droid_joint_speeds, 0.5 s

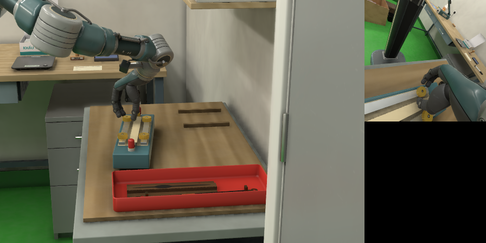R joints 61 47 -84 87 109 -78 -100, 438 -143 86, 0 1 -100, -68 74 1, 34, tips 15 22 124, 24 71 125, 7 71 125, -10 40 66, -22 39 60. Torso joints 792. Base. Camera 415 -1785 623, 10 94 -32, 99 -11 0

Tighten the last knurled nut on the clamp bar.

[0.24, -0.43, -0.35, -0.14, -0.38, -0.72, -1.33, 0.79, 0.001, 0.013, 0.000, 0.000, -0.020, 0.000, 0.000, -0.015, 0.000, 0.000, 0.000, 0.000, 0.000, 0.000, 0.000, -0.002, 0.000, 0.000, 0.000]
